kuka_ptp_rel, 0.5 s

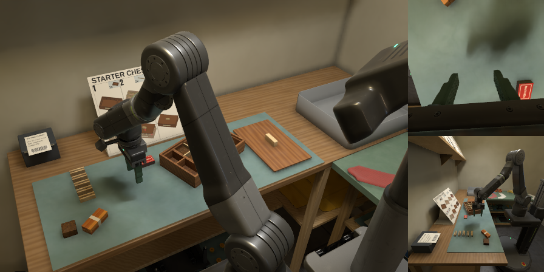R joints -23 40 88 -1 52 109, 538 128 941, 0 -1 -100, 100 7 0, 58. Torso joints 485. Base. Camera -312 363 1741, 69 -40 -60, -48 -88 2

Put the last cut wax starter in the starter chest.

PTP_REL {A1 -12.83, A2 2.60, A3 -3.40, A4 0.29, A5 1.25, A6 17.90}
